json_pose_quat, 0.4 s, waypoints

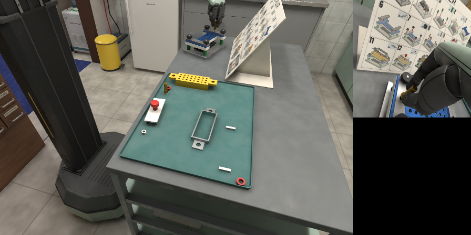R 509 522 991, 10 -5 -99, 86 -49 11, 0, tips 20 44 148, 22 69 150, 8 54 76, -14 51 67. Camera 704 -603 1370, -24 69 -68, 94 34 1
{"arm": {"position": [0.509, 0.522, 0.991], "rotation": [0.046, 0.864, 0.501, 0.034], "gripper": 0.000, "thumb": [0.020, 0.044, 0.148], "index": [0.022, 0.069, 0.150], "middle": [0.008, 0.054, 0.076], "ring": [-0.014, 0.051, 0.067]}}

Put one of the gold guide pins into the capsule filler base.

{"arm": {"position": [0.509, 0.522, 0.983], "rotation": [0.046, 0.864, 0.501, 0.033], "thumb": [0.023, 0.059, 0.143], "index": [0.024, 0.054, 0.145]}}
